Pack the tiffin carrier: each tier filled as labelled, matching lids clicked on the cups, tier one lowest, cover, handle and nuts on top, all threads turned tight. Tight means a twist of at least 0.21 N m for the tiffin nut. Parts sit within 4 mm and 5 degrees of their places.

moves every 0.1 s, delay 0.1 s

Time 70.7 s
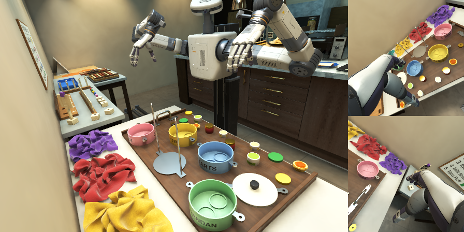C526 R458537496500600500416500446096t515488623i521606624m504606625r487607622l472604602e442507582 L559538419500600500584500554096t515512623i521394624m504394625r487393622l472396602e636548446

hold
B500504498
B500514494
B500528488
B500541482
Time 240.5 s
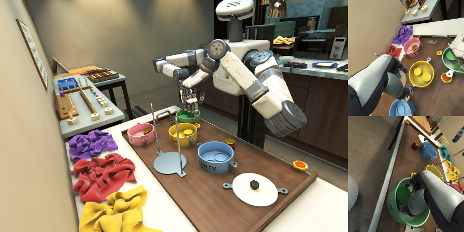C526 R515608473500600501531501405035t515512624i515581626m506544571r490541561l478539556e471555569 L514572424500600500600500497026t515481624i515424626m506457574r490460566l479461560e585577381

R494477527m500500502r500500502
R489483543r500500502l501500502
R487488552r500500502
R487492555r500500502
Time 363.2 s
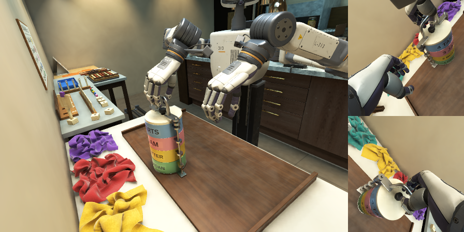C526 R486553386483598513429497430023t515529624i521568625m504566625r488566622l471570611e498514479 L527554355497600498598503522036t515479624i522428625m504428625r488427622l472426610e626535382

Rr500507500l501505499
Rt500497500
hold
Rr500501500
hold
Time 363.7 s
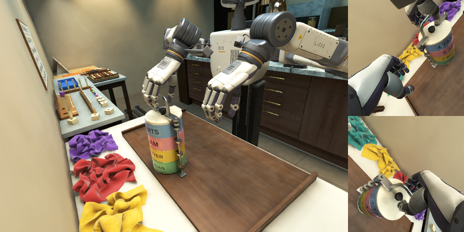C526 R486553386483598513429497430044t515517624i521576625m504577625r488576622l473578609e498514479 L527554355497600498598503522036t515479624i522428625m504428625r488427622l472426610e626535382

R500497500
R500493500
R500491500
R500492500
R500495500
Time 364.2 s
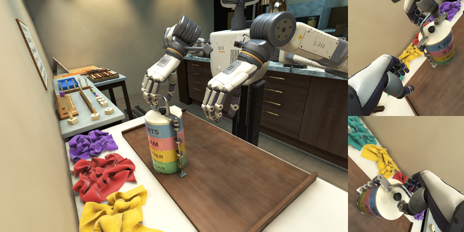C526 R486551386483598513429497430044t515517624i521576625m504577625r488577622l473578609e499513479 L527554355497600498598503522036t515479624i522428625m504428625r488427622l472426610e626535382

hold
hold
hold
R500498500 L500498500
R500494500e501492500 L500494500e501493500
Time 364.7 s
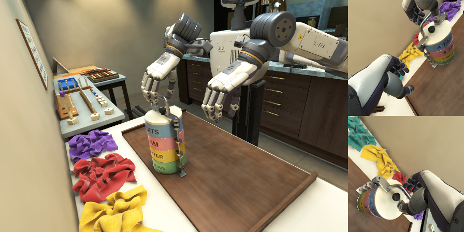C526 R486550386483598513429497430044t515517624i521576625m504577625r488577622l473578609e499512479 L527554355497600498598503522036t515479624i522428625m504428625r488427622l472426610e626535382

R500487500e501485500 L500487500e501486500
R500480500e501480499 L500480500e501480500
R501474500e502478499 L501474500e500477500
R500474500e502477499 L500474500e499477500
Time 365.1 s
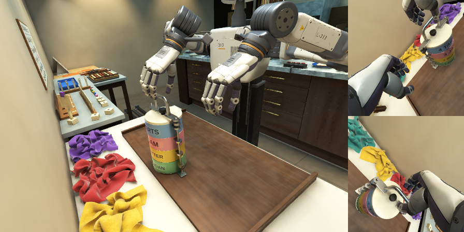C526 R486544385483598513429497430044t515517624i521576625m504577625r488577622l473578609e500508479 L527549355497600498598503522036t515479624i522428625m504428625r488427622l472426610e626531382

R500477500e501478500 L500477500e500478500
R500482500e500481500 L500482500e500481500
R500482500e500482500 L500482500e501482500
R500483500e500483500 L500483500e500483500
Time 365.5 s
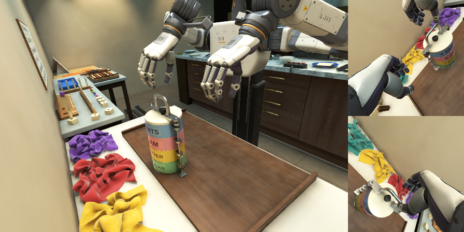C526 R486535385483598513429497430044t515517624i521576625m504577625r488577622l473578609e500499479 L527540355497600498598503522036t515479624i522428625m504428625r488427622l472426610e626522382

R500484500e499483500 L500484500e500484500
R500481500e499481499 L500482500e500482500
R500478500e500478499 L500478500e500478500
R500478500e500478500 L500477500e501478500
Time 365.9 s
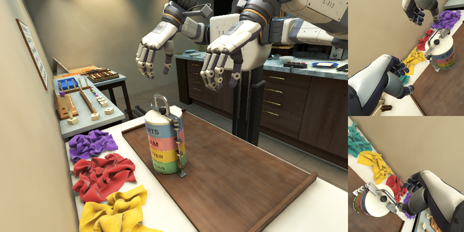C526 R486528385483598513429497430044t515517624i521576625m504577625r488577622l473578609e500492479 L527533355497600498598503522036t515479624i522428625m504428625r488427622l472426610e626515382

R500479500e500478500 L500478500e501478500
R500479500e500479500 L500480500e501479500
R500479500e500479500 L500479500e501479500
R500480500e500480500 L500479500e501480500
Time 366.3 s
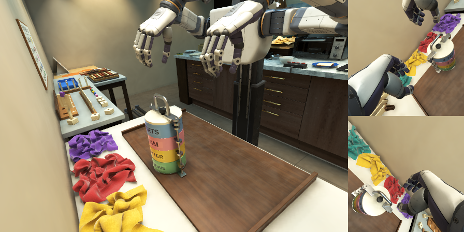C526 R486519385483598513429497430044t515517624i521576625m504577625r488577622l473578609e500483479 L527524355497600498598503522036t515479624i522428625m504428625r488427622l472426610e626506382

R500480500e500480500 L500480500e500480500
R500484500e499482500 L500484500e501482500
R500489500e498486500 L500490500e502486500
Re498493500
